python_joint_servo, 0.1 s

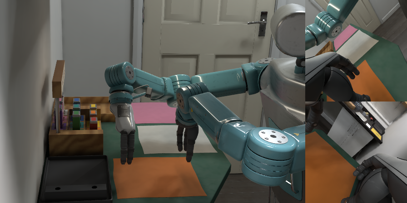R joints 92 11 -50 63 83 -87 -41, 630 -20 872, 0 0 -100, 7 100 0, 57, tips 15 10 125, 21 82 125, 4 83 126. L joints 108 29 -83 108 103 -61 -16, 462 -7 875, 0 0 -100, 7 100 0, 52, tips 15 -13 124, 21 -80 125, 4 -80 125. Torso joints 134. Base. Camera 797 1111 1416, -19 -93 -32, -98 19 4
right.servo_j([1.614, 0.184, -0.871, 1.108, 1.441, -1.514, -0.710])
right.gripper.move(0.057)
right.move_thumb(0.015, 0.010, 0.125)
right.move_index(0.021, 0.082, 0.125)
right.move_middle(0.004, 0.083, 0.126)
left.servo_j([1.890, 0.505, -1.448, 1.886, 1.797, -1.069, -0.287])
left.gripper.move(0.052)
left.move_thumb(0.015, -0.013, 0.124)
left.move_index(0.021, -0.080, 0.125)
left.move_middle(0.004, -0.080, 0.125)
torso.move(0.134)
base.move(0.000, 0.000, 0.000)

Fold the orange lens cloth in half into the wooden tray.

right.servo_j([1.601, 0.198, -0.900, 1.117, 1.455, -1.482, -0.717])
right.gripper.move(0.052)
right.move_thumb(0.015, 0.013, 0.125)
right.move_index(0.021, 0.080, 0.125)
right.move_middle(0.004, 0.082, 0.126)
left.servo_j([1.881, 0.508, -1.478, 1.894, 1.777, -1.040, -0.301])
left.move_index(0.021, -0.080, 0.126)
left.move_middle(0.004, -0.081, 0.125)
torso.move(0.133)
